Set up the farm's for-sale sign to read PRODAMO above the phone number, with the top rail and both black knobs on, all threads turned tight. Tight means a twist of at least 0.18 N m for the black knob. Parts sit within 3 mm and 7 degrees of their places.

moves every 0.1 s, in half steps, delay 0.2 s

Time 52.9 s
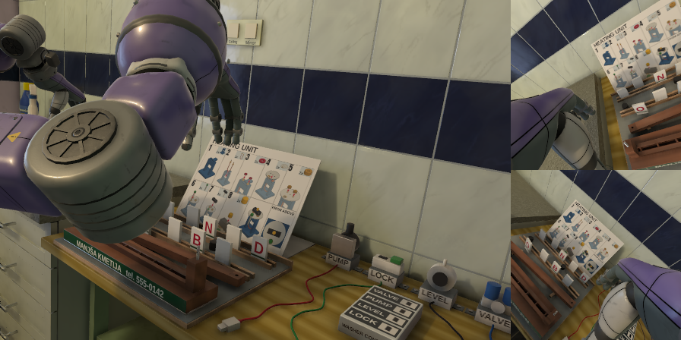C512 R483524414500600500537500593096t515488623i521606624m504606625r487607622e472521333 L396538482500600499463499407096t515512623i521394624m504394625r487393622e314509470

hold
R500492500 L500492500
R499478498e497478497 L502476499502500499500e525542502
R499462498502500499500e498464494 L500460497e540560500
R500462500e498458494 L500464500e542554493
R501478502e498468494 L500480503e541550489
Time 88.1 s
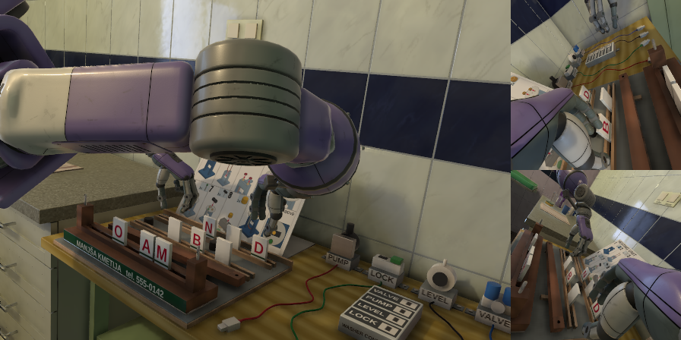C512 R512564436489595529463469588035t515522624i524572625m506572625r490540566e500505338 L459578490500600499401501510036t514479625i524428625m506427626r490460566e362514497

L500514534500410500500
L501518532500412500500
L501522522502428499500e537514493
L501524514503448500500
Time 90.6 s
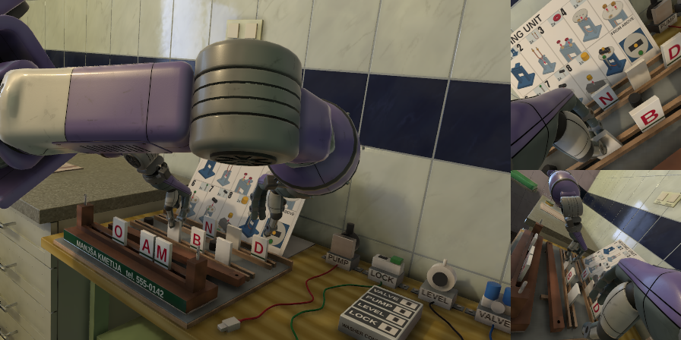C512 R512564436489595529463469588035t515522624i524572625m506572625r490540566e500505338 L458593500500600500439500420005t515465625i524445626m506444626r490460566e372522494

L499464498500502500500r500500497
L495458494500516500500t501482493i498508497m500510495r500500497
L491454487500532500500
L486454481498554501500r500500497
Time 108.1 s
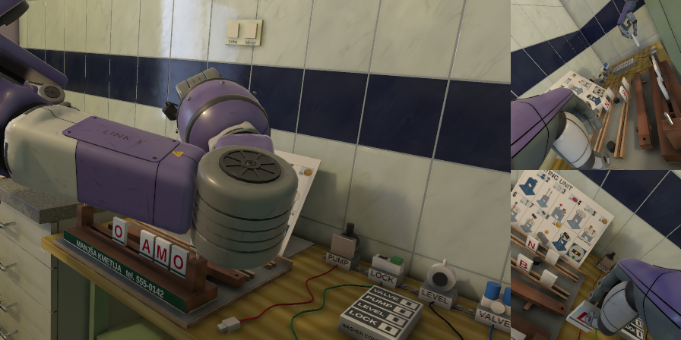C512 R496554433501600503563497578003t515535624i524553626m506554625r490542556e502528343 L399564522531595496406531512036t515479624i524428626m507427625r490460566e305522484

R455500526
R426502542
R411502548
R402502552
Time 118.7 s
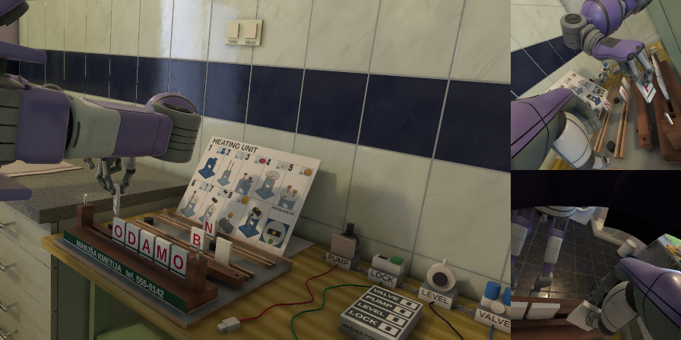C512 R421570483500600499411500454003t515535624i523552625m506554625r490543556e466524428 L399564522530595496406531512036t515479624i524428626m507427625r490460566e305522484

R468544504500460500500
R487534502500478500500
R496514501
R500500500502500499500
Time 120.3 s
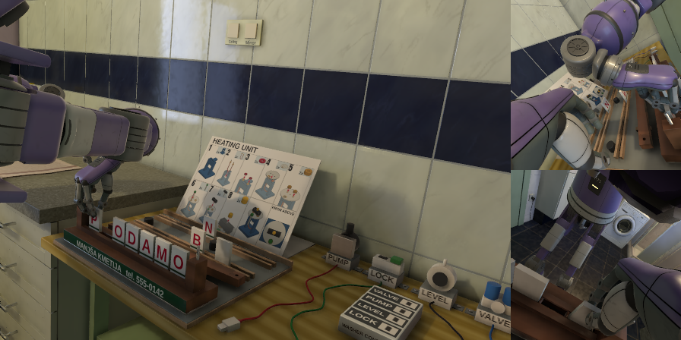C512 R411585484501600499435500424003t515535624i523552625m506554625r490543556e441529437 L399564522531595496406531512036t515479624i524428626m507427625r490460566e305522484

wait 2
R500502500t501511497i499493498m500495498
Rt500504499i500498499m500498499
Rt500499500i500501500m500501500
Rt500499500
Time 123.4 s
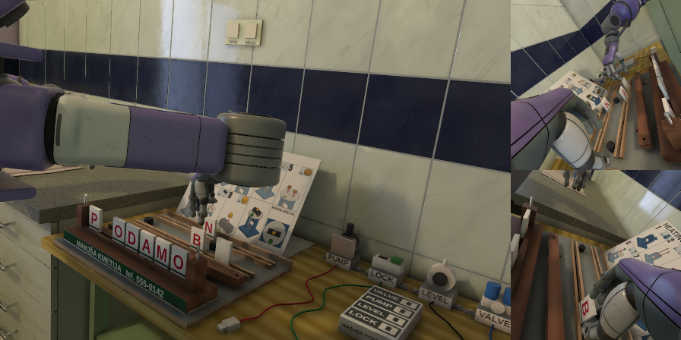C512 R478579476500600499473500596036t515521624i523573626m506572625r490540566e502520381 L399564522531595496406531512036t515479624i524428626m507427625r490460566e305522484

R545516497500594500500
R534524500500578497500e493512525
R522530499499554498500
R512522499499528498500
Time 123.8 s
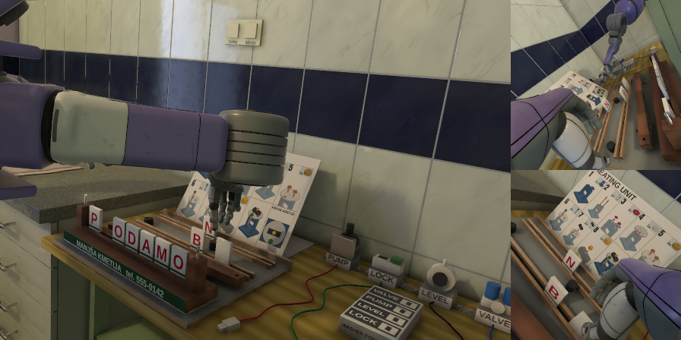C512 R490581474499600500540500592036t515521624i523573626m506572625r490540566e502520380 L399564522531595496406531512036t515479624i524428626m507427625r490460566e305522484

hold
R500500500500502500500
hold
hold
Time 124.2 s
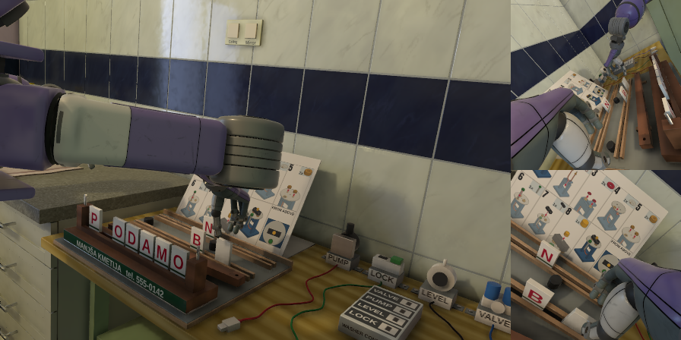C512 R493585474500600500561500579036t515521624i523573626m506572625r490540566e501522383 L399564522531595496406531512036t515479624i524428626m507427625r490460566e305522484

R499512498t500503500i500496500m500498500
R499522498499498498500t500505500i500494500m500495500
R499530498
R500532500t500504500i500494500m500495500
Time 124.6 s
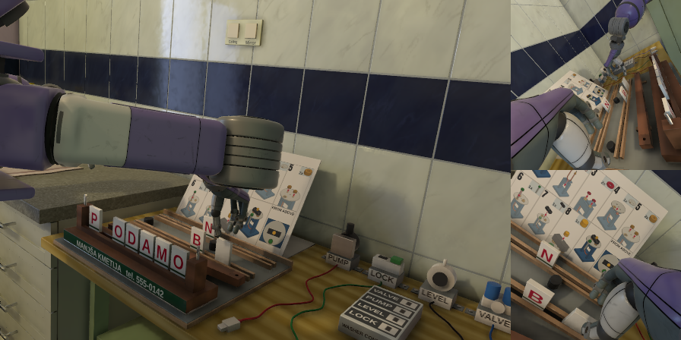C512 R493585474500600500561500579035t515522624i523572626m506572625r490540566e501523383 L399564522531595496406531512036t515479624i524428626m507427625r490460566e305522484

R502530499t500504500i500494500m500495500
R502524499i500494500m500495500
R500512500t500504500i500494500m500495500
Rt500504500i500494500m500495500
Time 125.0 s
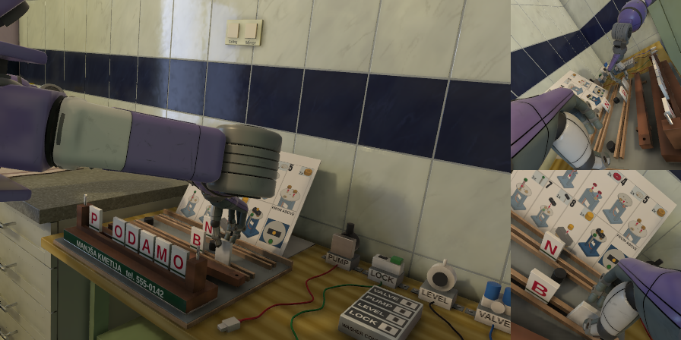C512 R493592474500600500561500580023t515527624i523564626m506566625r490540566e501526384 L399564522531595496406531512036t515479624i524428626m507427625r490460566e305522484

Rt500504500i500494500m500495500
Rt500504500i500493499m500495500
Rt500504500i500493499m500495500
Rt500504500m500495500
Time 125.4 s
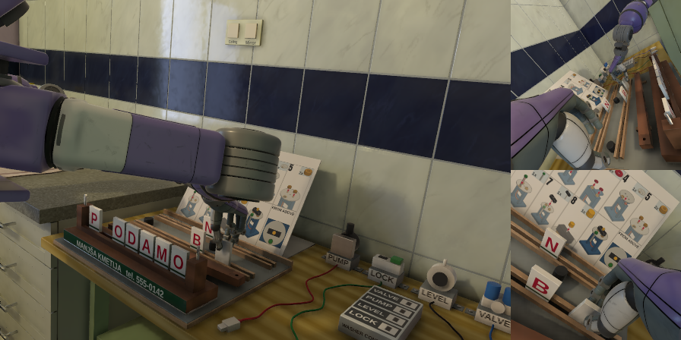C512 R493593474501600500561500580012t515532624i523557626m506559625r490540566e500527384 L399564522531595496406531512036t515479624i524428626m507427625r490460566e305522484

R500496500t499500500i500500499m500495500
R500480500t500502499i500498499m500500499
R497458500500498500500t500509497i499496498m500498498r500500499e503476498
R484442499500484500500t501516495i498493498m500496497r500500497e506464491
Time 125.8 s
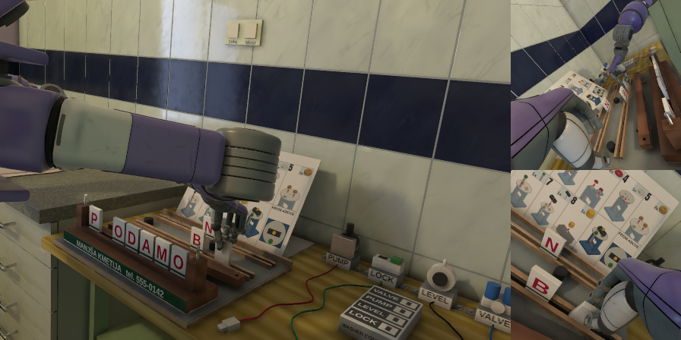C512 R493593474500600500561500580006t515533625i524553626m506554626r490540566e500527384 L399564522531595496406531512036t515479624i524428626m507427625r490460566e305522484

R466438500500466500500t502517494i498492497m500493496
R442448503500440500500t502516495r500500497
R428464503501422502500t502515495i498491497r500500497
R415470503501414502500m499493497e502480493
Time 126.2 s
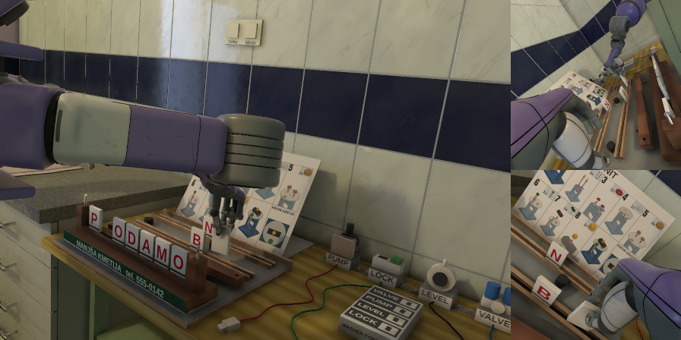C512 R489583474501600500551500586004t515535624i524553625m506555625r490540563e502521382 L399563522531595496406531512036t515479624i524428626m507427625r490460566e305522484

R409470505501412502500r500501497e499478506
R406472504501410502500
R404472504500408503500r500501497
R405472506500410503500
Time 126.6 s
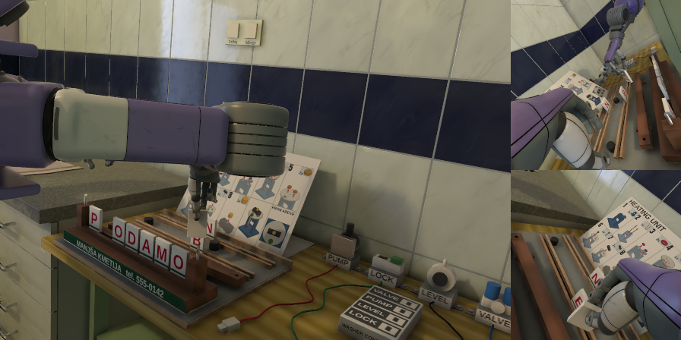C512 R473576474500600501496499600003t515535624i524552626m507554625r490541560e502517381 L399564522531595496406531512036t515479624i524428626m507427625r490460566e305522484

R405472506500410503500
R402472505501408502500r500501498
R406474504501410502500e463512577
R406472504500410503500e451508588
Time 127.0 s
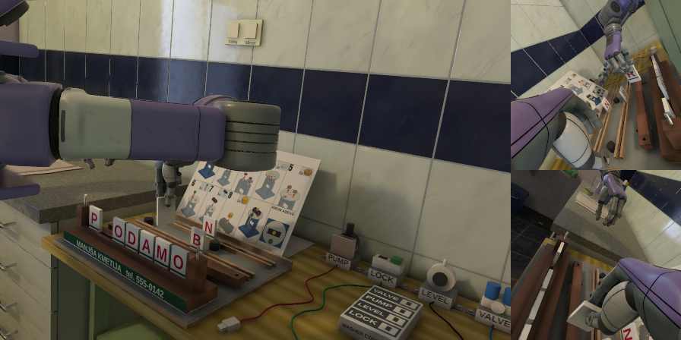C512 R453570475499600500437499578003t515535624i524552626m506554625r490542557e499517390 L399564522530595496406531512036t515479624i524428626m507427625r490460566e305522484

R409474505498410501500e440504591
R420480502500412500500e432504590
R431488504501410502500e422504587
R448508504500412503500e418510580
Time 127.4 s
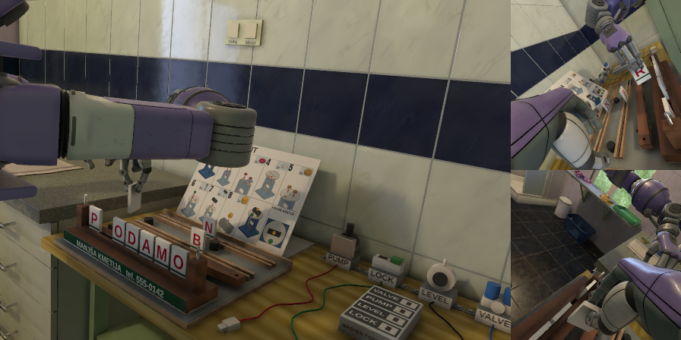C512 R434564476498600499403498525003t515535624i524552626m506554625r490543556e490519407 L399564522530595496406531512036t515479624i524428626m507427625r490460566e305522484

R460532502498410501500e410516574
R478552501499412498500e410520564
R491562502500414500500e411522551
R499562498500430500500t503515495r500501500e428522538
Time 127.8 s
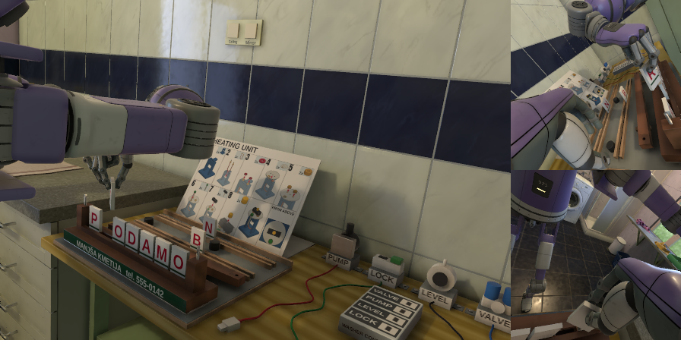C512 R423566477497600498407497462003t515535624i524552626m506554625r490543556e473521424 L399564522530595496406531512036t515479624i524428626m507427625r490460566e305522484

R500550500500452500500
R503530500500476497500
R503510500502492499500
R502500499502498499500
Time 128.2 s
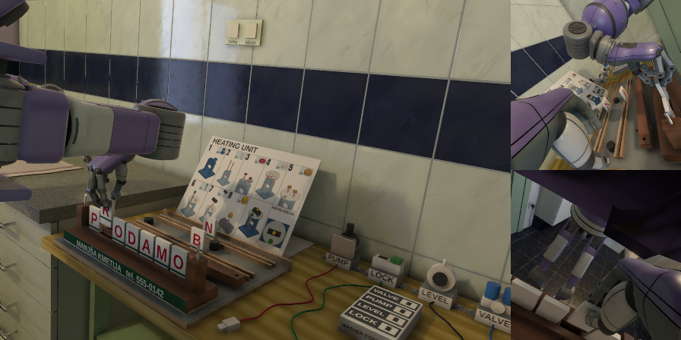C512 R421577477498600496437496423003t515535624i524552626m506554625r490543556e458526432 L399564522530595496406531512036t515479624i524428626m507427625r490460566e305522484

R500500500
R498502501499502498500
R498510501498508497500
R499518498498514497500
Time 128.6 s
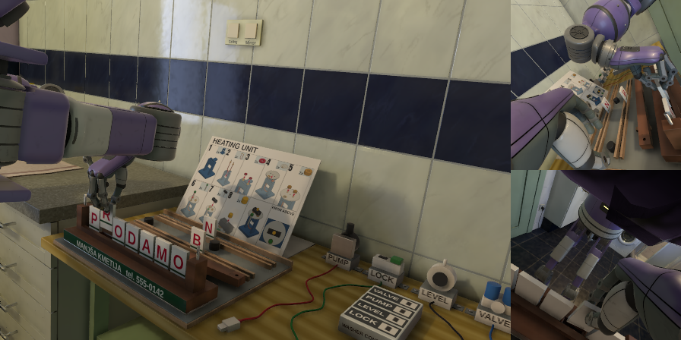C512 R422579477499600497440497420003t515535624i524552626m506554625r490544556e457526432 L399563522531595496406531512036t515479624i524428626m507427625r490460566e305522484

R500520500498512497500
R500518500
R500522500500502500500
R500524500
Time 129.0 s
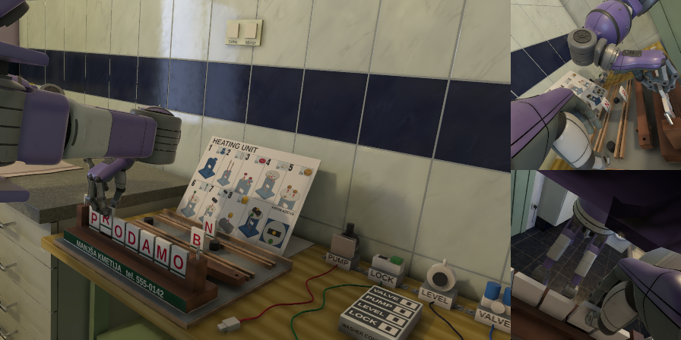C512 R421581476501600495434497425003t515535624i524552626m506554625r490544556e457528432 L399564522531595496406531512036t515479624i524428626m507427625r490460566e305522484

R500516500
hold
R500502500
hold
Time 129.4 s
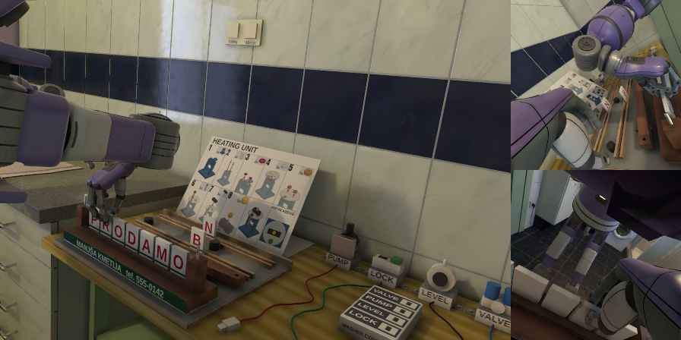C512 R421586476501600495434497425003t515535624i524552626m506554625r490544556e456530432 L399564522531595496406531512036t515479624i524428626m507427625r490460566e305522484

hold
R500500500
R500502500t502508498i499495498m500497499 Lt500505500i500495500m500496500
Rt500501500i500499500m500499500 Lt500507500i500492500m500493500
R500504500t500499500i500501500m500501500 Lt500507500
Rt500499500i500502500m500502500
Rt500498500i500503500m500503500
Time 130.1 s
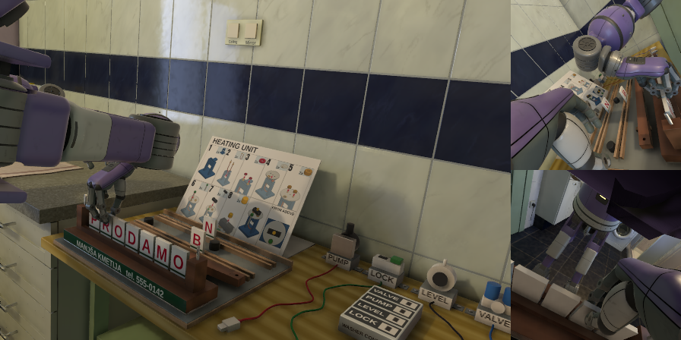C512 R421586476501600495434497425004t516534624i524553626m507554625r490544556e456530432 L399564522531595496406531512043t515482625i524424626m507424626r490460566e305522484

Rt500498500i500503500m500503500
Rt500492500i499512500m500509500r500498504
Rt500487500i500516500m500514500r500497506
R500490500t500483500i499519499m500518500r500497507
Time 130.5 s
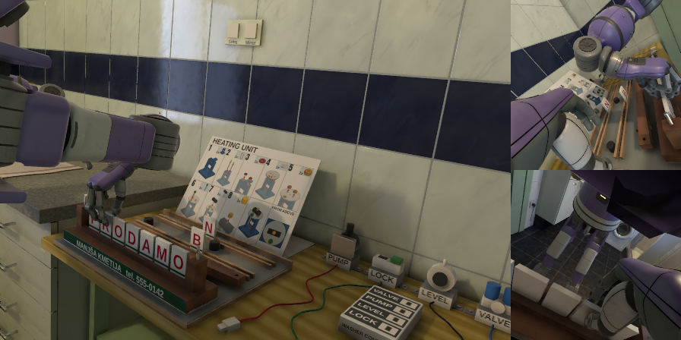C512 R421586476501600495434497425009t515532624i524556626m507557625r490544556e456531432 L399564522531595496406531512051t515486625i524420626m507420626r490460566e305522484

R500474500t500486500i500516499m500516500r500499506
R502458499t500493500i500510500
R504450499r500500503e510468500
R513454498500510500500 L511508492501494502500
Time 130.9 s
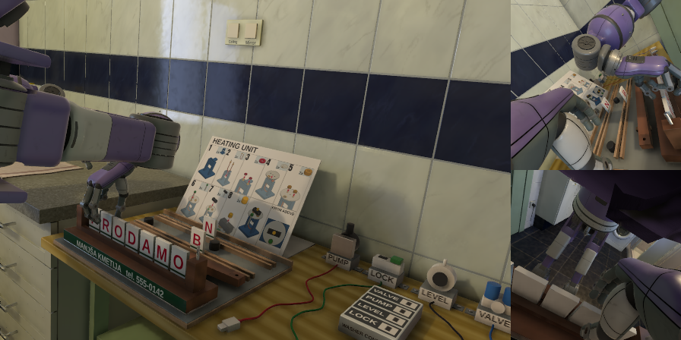C512 R421584476501600495434497425044t515516625i524575625m507575625r490540563e457530432 L399564522531595496406531512051t515486625i524420626m507420626r490460566e305522484

R528462494500526500500 L529522476501482504500
R537478490500542500500 L546532461500472510500
R542494489500554500500 L552534456500464510500
R538504492501560502500 L554534455500460510500
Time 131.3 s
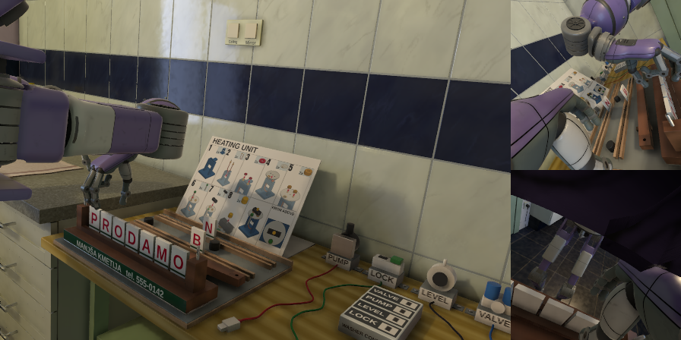C512 R424575476501600495428497431051t515514625i524580626m507580625r490540566e462525430 L401566520529596498405529507051t515486625i524420626m507420626r490460566e305522483

R540508490501560502500e575506440 L554534455498458511500
R546510488502562499500 L557536456497458510500
R552512486502562499500 L556536458497458510500
R559514486500570500500 L560540456496452511500e570540531
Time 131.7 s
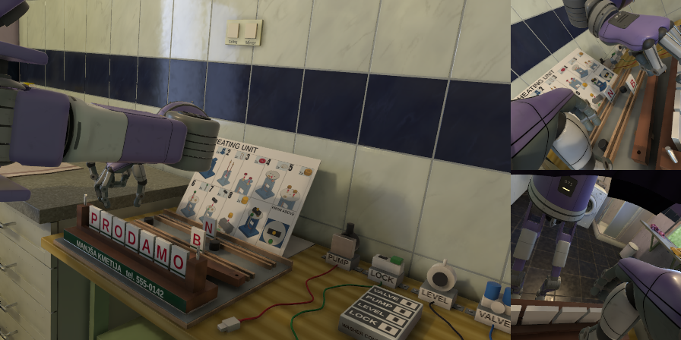C512 R432575474499600496407498465051t515514625i524580626m507580625r490540566e477526420 L412573512520598504404521481051t515486625i524420626m507420626r490460566e308523485

R570516483500580500500 L567542453495442514500
R579518482502590499500e567496391 L569546452492436513500
R582518480502594499500e558490390 L562544457489434513500
R582518480502596499500e548482393 L550544466490440510500
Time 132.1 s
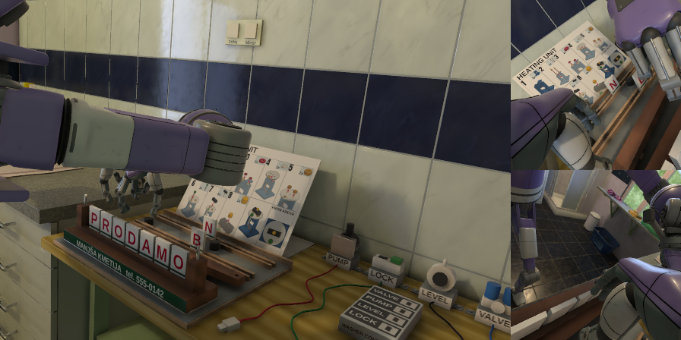C512 R446578471498600498402499521051t515514625i524580626m507580625r490540566e495527398 L425583501509599505417510445051t515486625i524420626m507420626r490460566e328532493

R577518480500594500500 L532546479492454509500
R579516482502594499500 L518540487495472506500
R579518482502594499500 L508524494
R573518481499594498500 L502508499500496500500
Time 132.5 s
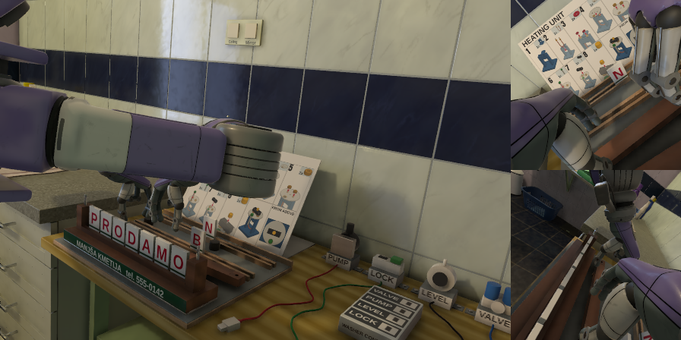C512 R461581467498600499431499572051t515514625i524580626m507580625r490540566e501524382 L434591495501600501441502420051t515486625i524420626m507420626r490460566e345539494

R569518482499596498500
R561522488499594498500
R553534491499594498500e499522498
R541540492499586498500
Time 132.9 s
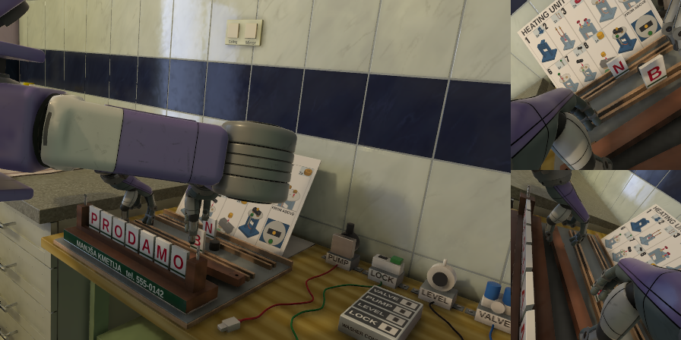C512 R476585463499600500491500600051t515514625i524580626m507580625r490540566e504523370 L435594494500600500446500416051t515486625i524420626m507420626r490460566e348542494

R522538496499566498500
R509530498499542498500
R503516500
R501506502500506500500
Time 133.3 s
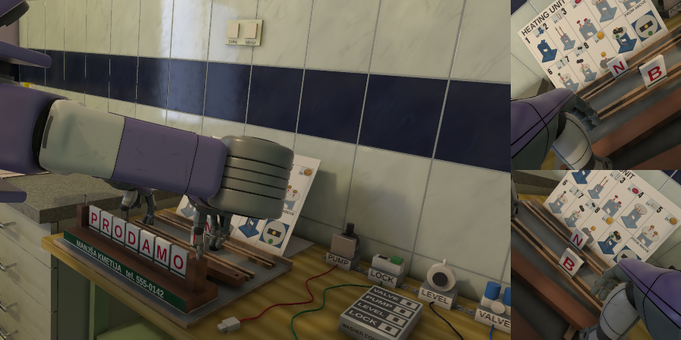C512 R484592461499600500547501588051t515514625i524580626m507580625r490540566e503528371 L435594494500600500446500416051t515486625i524420626m507420626r490460566e348541494

hold
hold
R499508498t500506500i500494500m500495500 L500508500t500494500i500505500m500505500
R499518498t500512500i500489500m500490500 L500518500t500488500i500511500m500511500
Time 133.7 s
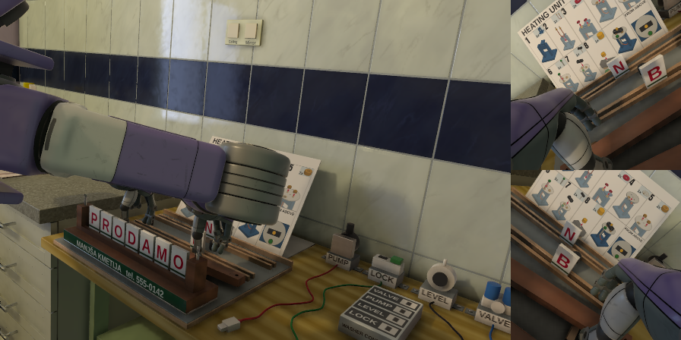C512 R485594462499600500555500584051t515514625i524580626m507580625r490540566e503530373 L435594494500600500446500416051t515486625i524420626m507420626r490460566e348541494

R499528498t500513500i500487500m500488500 L500528500t500487500i500512500m500512500
R500530500t500510500i500493500m500490500 L500530500t500498499i500502499m500502499
R502526499500500497500t500504500i500495500m500495500 L500526500t500493499i500504499m499504499r500500499
R500520500m499500500 L500520500t500497500i500504500m500504500r500501500
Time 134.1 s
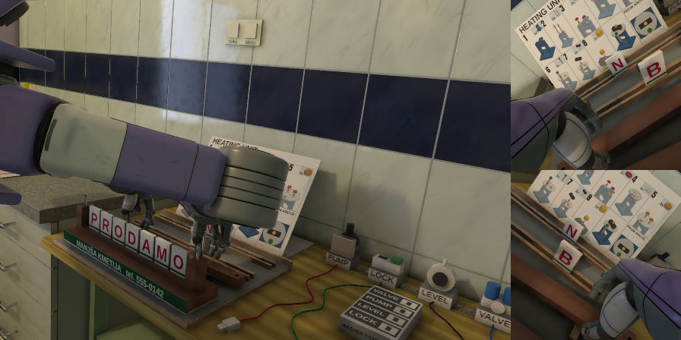C512 R485598461499600500554501584029t515525625i524569626m507570625r490540566e502533373 L435598494500600500446500416029t515475625i524431626m507431626r490460566e347544493

R500512500500500500500t500507498i499494499m500498499r500500499 L500512500t500498500i500504500m500504500r500501500
Rt501514496i499492498m500495498r500500497 Li500499500m500499500
Rt502517495i499491497m500493497 Lt501493498i499501499m500501499r500499499
Rt502518495i499489497m499492497r500500497 Lt501486496i499504498m499504498r500500497
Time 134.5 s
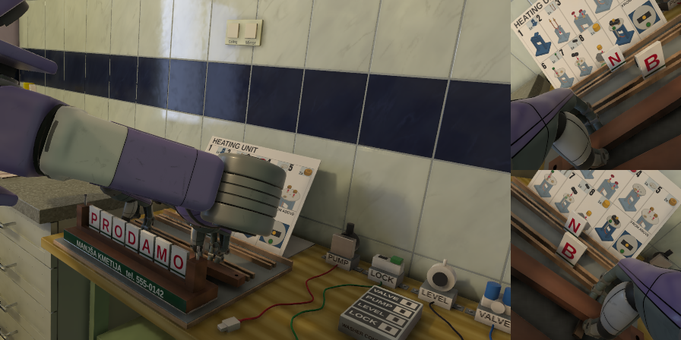C512 R485601461500600500554500584026t515526625i524567626m506568625r490540566e502534373 L435601494500600500446500416026t515474624i524433626m507433625r490460566e347545492

Rr500500497 Lt501484495i499507498m500507497
Lt501486496m500508497r500500497
R500496500r500500497 L500494500i499508499r500500497
R500472500e504480499 L500470500e500482507
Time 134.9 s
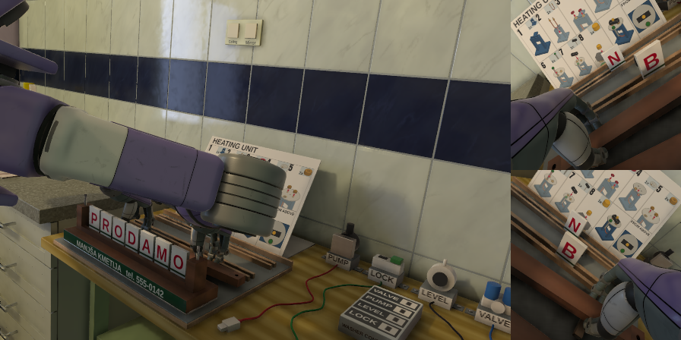C512 R485601461500600500555500584024t515528624i524566626m506567624r490540562e502534373 L434601494500600500446500416024t515472623i523432625m506432625r490460564e347545492

R500442500m500493498r500501497e508466497 L500442500m499508498r500500497e501468512
R500412500e508456494 L500414500e502458513
R496396495t501516495r500501498e508452491 L496396498r500499497e501452514
R481392481500502500500e506452488 L482392486500502500500e492450513
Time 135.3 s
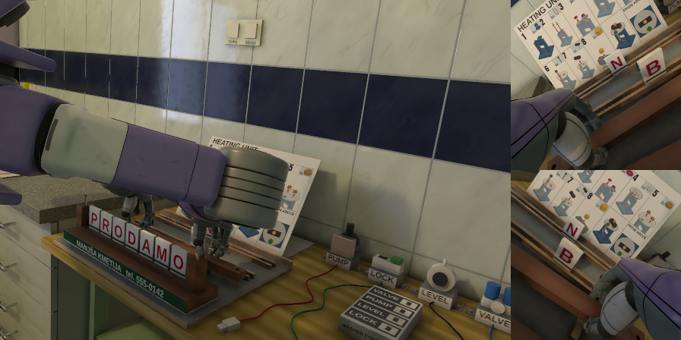C512 R485596461500600500555500584024t515527624i524566626m506566625r490540559e502531373 L435596494500600500446500416024t515472623i523433625m507433625r490460561e347542494

R461406464500504500500t501515496i498491497m500494498r500501498e505458484 L466406470501506502500
R437436442500506500500t501514496e503474483 L446436453500508503500r500499498
R424466427499508498500r500501499e502486489 L433466443498508501500
R429492431497508500500t502516496i499490498m500493498r500501500e500498497 L437492445498508501500
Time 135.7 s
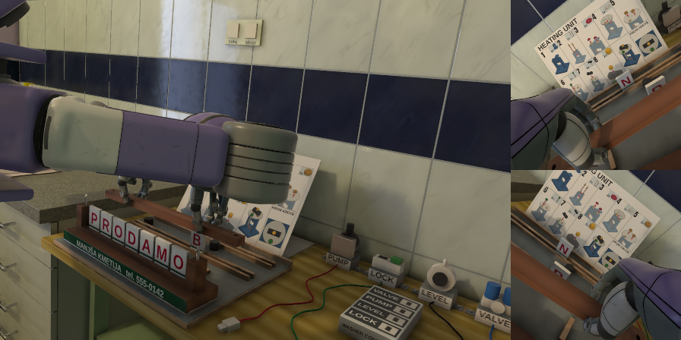C512 R479573456500600501556499583024t515527624i524566626m506566625r490542556e504520369 L430573490500600501443501418024t515472623i523433625m506433625r490459558e343531496

R445500449498506501500e500500503 L452500458500506500500r500498499
R469504471498504501500t501517495 L473504477
Rt501516496i498490497
Rt501513496i498491497m499495498
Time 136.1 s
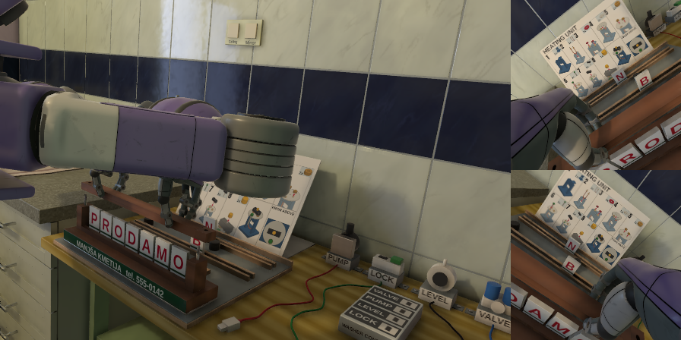C512 R467571445500600500560500580024t515527624i524566626m507566625r490543556e504520369 L419571481500600500440501420024t515472623i523433625m506433625r490458556e337530495

Rt501511497i498492497
Rt500510498i499493498m500496499 L500500500
R500506500t501513497 L500506500
R500514500t501517496i499491498m500494498 L500514500498500501500
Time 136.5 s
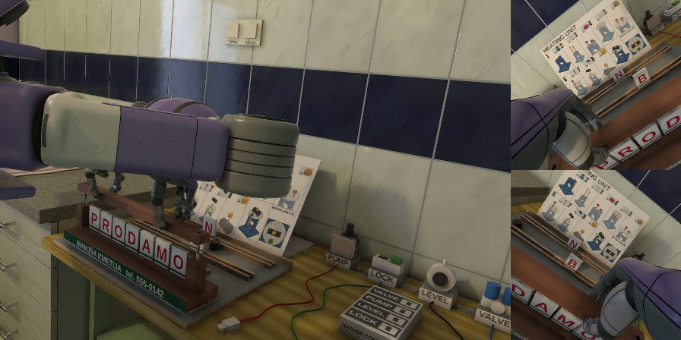C512 R466571443500600500560500580024t515527624i524566626m506566625r490543556e504520369 L418571480500600500439500420024t515472623i523433625m506433625r490457555e336530495

R500520500t501518495i499490497m499493497 L500520500
R500520500t501516495 L500520500
R500512500t501514496 L500514500
Rt501513497i499491498m500494498
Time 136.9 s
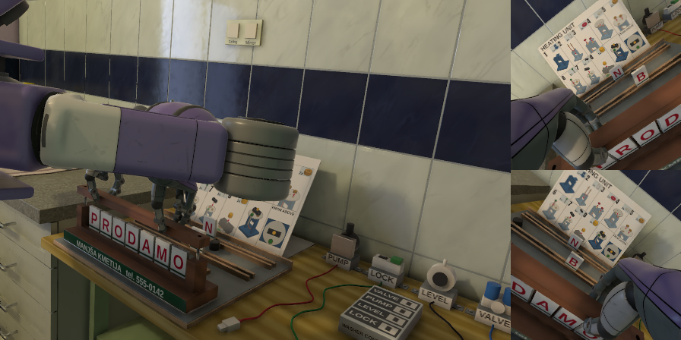C512 R466574443500600499560500580024t515528624i524566626m506566625r490543556e504521369 L418574479500600499439499421024t515472623i523433625m506433625r490457555e336531495

Rt501515496
Rt502517495i498490497m500493498
R500502500t501516496i498491497m500494498 L500502500
R500512500t501514496 L500510500
R500522500t501514497i499491498 L500520500
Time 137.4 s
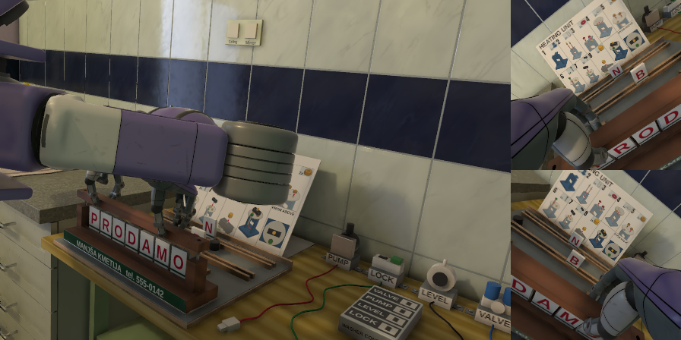C512 R466575443500600500560500580024t515527624i524566626m506566625r490543556e504523369 L418575479500600500439499420024t515472623i523433625m506433625r490457555e336532495

R500524500 L500526500
R500522500t502516496 L500524500500500497500
R498516501t501514496 L499516498t500487497
Rt501512497i499492498m500496499
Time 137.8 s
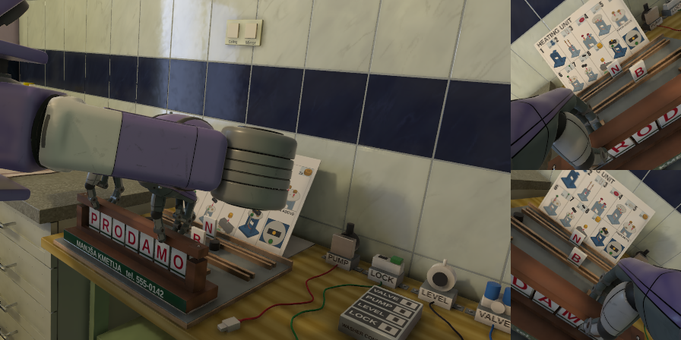C512 R466579443500600499560500580024t515527624i524566626m506566625r490543556e504525369 L418579480500600500439500420024t515472623i523433625m506433625r490457555e335534494

R500500500t501509498i499494498m500497499 L500502500
Rt501508498
R500502500t501506499i499496499m500498499 L500502500t501489497i500505498m500505498
Rt500502500i500499500m500499500 Lt500496499i500502499m500502499
R500504500t499500500i500501500m500501500 L500504500t500501500i500499500m500499500
Rt500499500i500501500m500502500 Lt500501500i500499500m500499500
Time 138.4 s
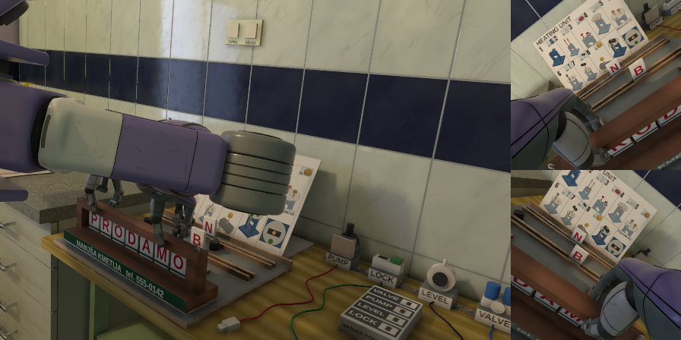C512 R466581443500600500560500580025t515526625i524566626m507566625r490543556e504526369 L418581480501600500439500420024t514473624i523433625m506433625r490457555e334535494

R500500500t500499500i500502500m500502500 L500500500t500502500i500498500m500498500
R500476500t500498500i500503500m500503500 L500478500t500502500i500497500m500497500
R502452503500498497500t500495500i500507500m500505500r500499501 L501454504500502500500t500506500i500494500m500494500r500501502
R506444515500484497500t500490500i500511500m500511500r500499505e502462499 L503446515501512502500t500511500i500489500m500489500r500501505
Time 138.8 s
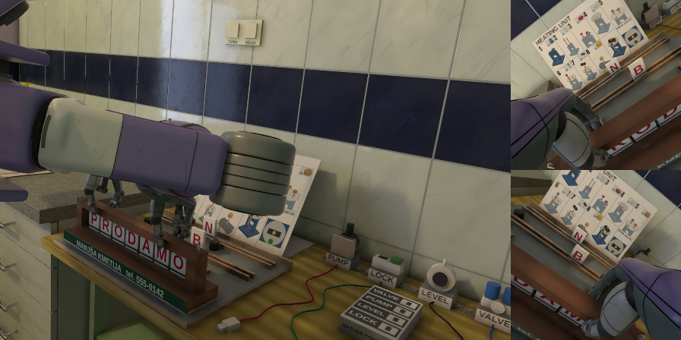C512 R466581443500600499560500580029t515524625i524568626m507568625r490543556e504526369 L418581479501600500439500420028t514475624i523431625m506431625r490457555e334536494

R509454533498468497500t500490500i500511500m500511500r500497507 L510456530501526502500t501511500r500501505
R518480554495446494500r500498507 L517484550498544501500r500501505
R523508572496428491500m500503500r500499505 L521514566498558501500r500501505
R530530585497418490500 L524534584500566500500r500501504
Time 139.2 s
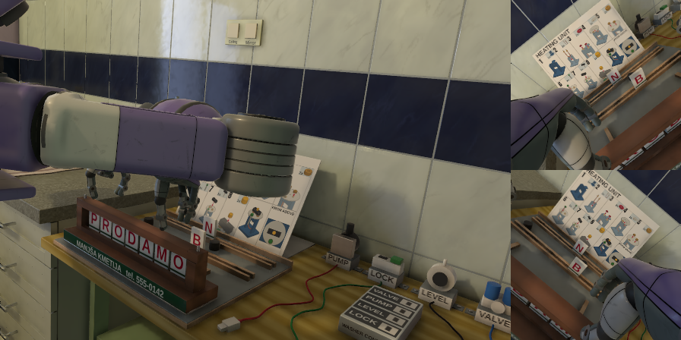C512 R467571448503600499548500588049t514515625i524579626m507579625r490541561e504520369 L420571483500600500430500429049t515485624i523421625m506421625r490458560e333531495

R535536598499414488500t501499500r500500502e494502536 L530544597500568500500r500501504e486494498
R535538598502420489500e491500552 L529546600502564499500r500501502e514500505
R536536596504424489500 L530544597502560499500
R534536590504426489500 L525542588502558499500
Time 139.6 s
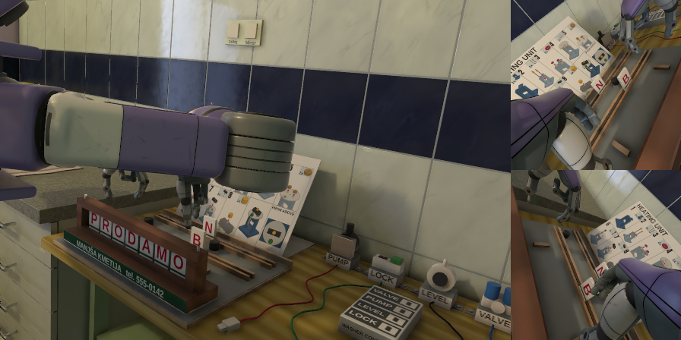C512 R474577468512599501486501599053t515513625i524581626m507581625r490540566e503519376 L426579503499600499404499472052t515487624i523420625m506420625r490459566e328529494

R532532583506430491500 L523534575502556499500
R529534580506430491500 L520532567502556499500
R529538576508430491500e454564583 L519532560502556499500
R525544564510432493500e444564586 L515534551501554502500
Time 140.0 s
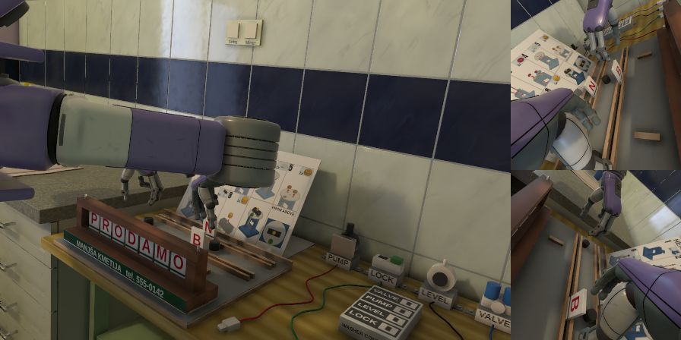C512 R481583484515598509445501583053t515513625i524581626m507581625r490540566e500523387 L430586518500600500400500507052t515487624i523420625m506420625r490460566e336532495

R519552543508442494500 L511538539501546502500
R511552524506456495500 L507540527502534499500
R507536510505476496500 L501528514502518499500
L499510506503508500500
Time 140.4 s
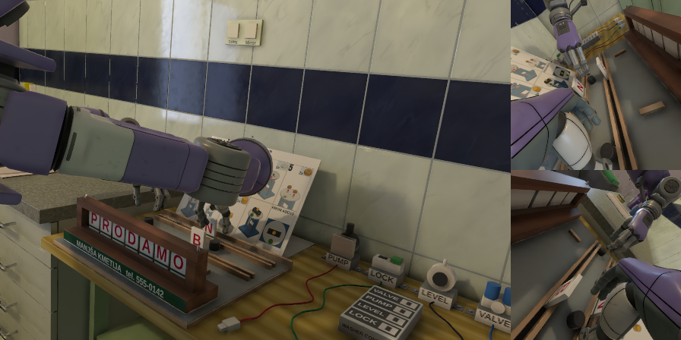C512 R485593497512597521413500549053t515513625i524581626m507581625r490540566e487536407 L433594527500600499410501543052t515487624i523420625m506420625r490460566e358537495

hold
hold
hold
hold
